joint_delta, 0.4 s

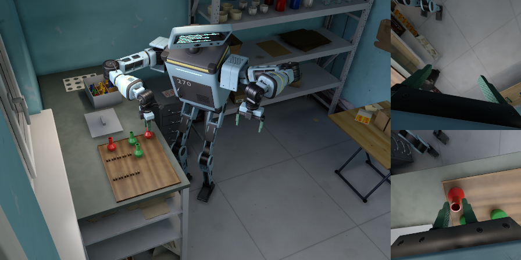R joints 114 32 -97 109 89 -84 114, 448 -114 91, 0 -1 -100, 59 80 -1, 29. L joints 21 111 12 112 113 -90 25, 378 456 262, 0 0 -100, 0 100 0, 110. Torso joints 439. Base. Camera 1763 779 1376, -70 -32 -64, -43 90 3

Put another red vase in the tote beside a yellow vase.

R503500503500504497500471 B500500500
